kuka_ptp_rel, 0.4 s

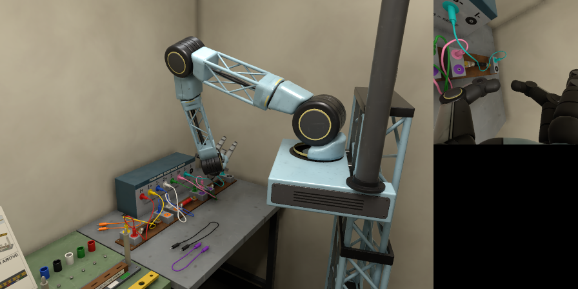R joints 12 67 -19 121 52 -57 41, 509 -490 192, 16 -92 -37, -34 -40 85, 20, tips 0 -23 158, 30 124 157, 0 20 160, -30 125 157. Torso joints 737. Base. Camera 78 1042 832, 26 -91 -32, -96 -28 1

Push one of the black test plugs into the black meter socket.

PTP_REL {A1 -9.94, A2 -4.55, A3 -5.62, A4 4.51, A5 2.38, A6 14.73, A7 -33.01}
GRIP(19.8)
